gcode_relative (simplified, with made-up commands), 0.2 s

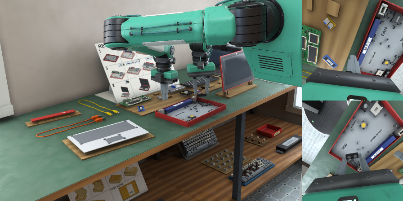R 443 2 87, 1 -5 -100, 64 77 -4, 39. L 560 109 61, 0 0 -100, -99 -17 0, 0. Base. Camera -519 1151 582, 70 -63 -34, -67 -74 -3

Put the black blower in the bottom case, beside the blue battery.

T1 G91 G1 X-25.5 Y35.9 Z-13.1 A1.7 B0.6 C18.1 S32.8
T2 G91 G1 X0.0 Y0.4 Z-0.1 A0.0 B0.0 C0.0 S0.3
